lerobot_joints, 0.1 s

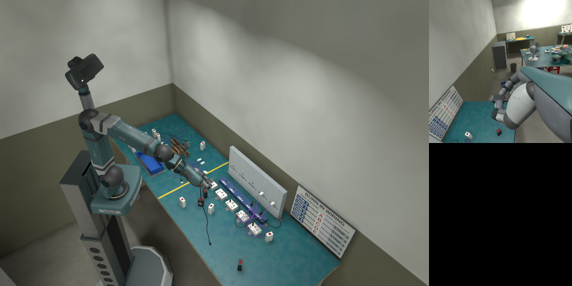R joints 16 -11 118 16 63, 567 -109 642, 65 37 -67, 48 -88 -2, 4, tips 16 33 107, 18 59 110, 6 45 62. Torso joints 819. Base. Camera 671 -991 1617, -7 76 -65, 99 11 1
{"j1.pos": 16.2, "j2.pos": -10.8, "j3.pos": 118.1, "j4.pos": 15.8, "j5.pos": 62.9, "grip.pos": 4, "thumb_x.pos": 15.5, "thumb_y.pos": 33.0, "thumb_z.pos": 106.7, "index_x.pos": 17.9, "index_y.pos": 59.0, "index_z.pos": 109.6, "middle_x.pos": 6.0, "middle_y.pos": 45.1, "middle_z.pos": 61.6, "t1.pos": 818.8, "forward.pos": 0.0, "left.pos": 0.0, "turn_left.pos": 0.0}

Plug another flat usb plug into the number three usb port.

{"j1.pos": 16.1, "j2.pos": -11.0, "j3.pos": 118.2, "j4.pos": 15.8, "j5.pos": 63.0, "grip.pos": 0, "thumb_x.pos": 17.4, "thumb_y.pos": 45.4, "thumb_z.pos": 100.5, "index_x.pos": 21.8, "index_y.pos": 43.1, "index_z.pos": 98.7, "middle_x.pos": 6.0, "middle_y.pos": 45.5, "middle_z.pos": 61.0, "t1.pos": 818.8, "forward.pos": -3.9, "left.pos": -0.1, "turn_left.pos": 2.4}
